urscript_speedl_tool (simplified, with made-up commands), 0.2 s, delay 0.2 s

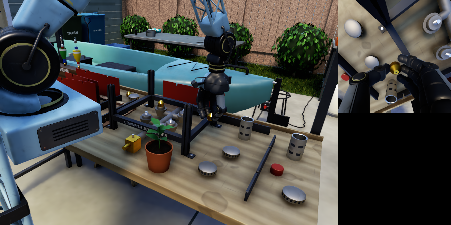R 182 407 865, 1 100 0, -38 0 93, 24, tips 0 -22 174, 30 16 176, 0 25 179, -30 17 176. Base. Camera 544, 1 42 91, 100 -3 0

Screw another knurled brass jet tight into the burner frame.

speedl(in_tool([0.065, 0.209, 0.003, 0.00, 0.02, -1.92]), a=5)
rq_move(240)
set_thumb([0.000, 0.000, 0.000])
set_index([0.000, 0.000, 0.000])
set_middle([0.000, 0.000, 0.000])
set_ring([0.000, 0.000, 0.000])
set_base([0.000, 0.000, 0.00])
